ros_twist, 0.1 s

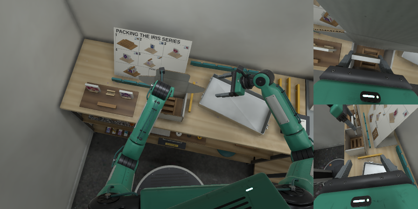R 596 -215 255, 18 69 -70, 97 -24 1, 90. L 615 59 180, 38 -8 -92, -23 -97 -1, 76. Base. Camera 163 126 1270, 33 -3 -94, -4 -100 2

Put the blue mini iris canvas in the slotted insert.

right_twist: {linear: {x: 0.000, y: 0.000, z: 0.000}, angular: {x: 0.00, y: 0.00, z: 0.00}}
right_gripper: {position: 0.090}
left_twist: {linear: {x: -0.016, y: -0.094, z: -0.031}, angular: {x: 0.00, y: 0.00, z: 0.00}}
left_gripper: {position: 0.072}
cmd_vel: {linear: {x: 0.000, y: 0.000}, angular: {z: 0.00}}
